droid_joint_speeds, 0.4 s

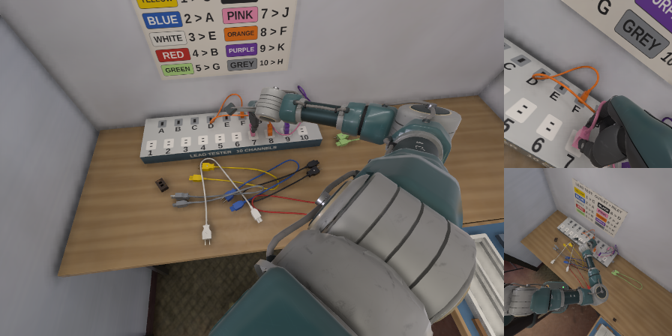R joints 2 69 -20 101 31 -56 71, 491 -446 88, 6 6 -100, 80 -60 1, 2, tips 15 36 123, 15 62 125, 7 44 63, -10 42 56, -22 41 51. Torso joints 785. Base. Head -45 57. Camera 102 -56 693, 38 -38 -84, -71 -71 0

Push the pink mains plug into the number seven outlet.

[-0.04, -0.04, -0.01, -0.03, -0.06, 0.04, 0.02, 1.00, 0.000, 0.000, 0.000, 0.000, 0.000, 0.000, 0.000, 0.000, 0.000, 0.000, 0.000, 0.000, 0.000, 0.000, 0.000, -0.001, 0.000, 0.000, 0.000, 0.00, 0.00]
